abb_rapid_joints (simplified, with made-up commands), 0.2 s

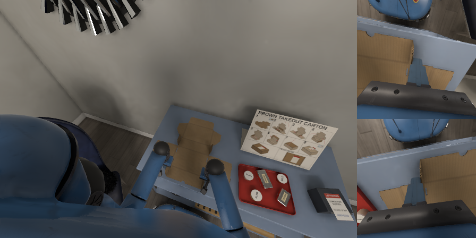R joints -31 -6 104 0 -97 30, 353 -52 862, 0 0 -100, -1 100 0, 0. L joints -3 -13 111 0 -97 3, 352 203 865, 0 0 -100, -1 100 0, 0. Torso joints 782. Base. Head 20 52. Camera 101 26 1701, 58 21 -79, 34 -94 0
T_ROB_R: MoveAbsJ [-31.0,-6.1,103.6,-0.1,-97.3,30.4], v10, fine, tool0;
T_ROB_R: g_MoveTo 0.0;
T_ROB_L: MoveAbsJ [-2.6,-13.3,110.6,0.0,-97.3,3.0], v10, fine, tool0;
T_ROB_L: g_MoveTo 0.0;
Set_torso [781.8];
Set_base [0.0,0.0,0.0];
Set_head [20.2,52.0];

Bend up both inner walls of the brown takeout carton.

T_ROB_R: MoveAbsJ [-25.6,-6.7,104.1,0.0,-97.1,25.0], v150, fine, tool0;
T_ROB_L: MoveAbsJ [3.2,-11.8,109.1,0.0,-97.4,-2.8], v150, fine, tool0;
Set_base [-0.1,-0.1,0.0];
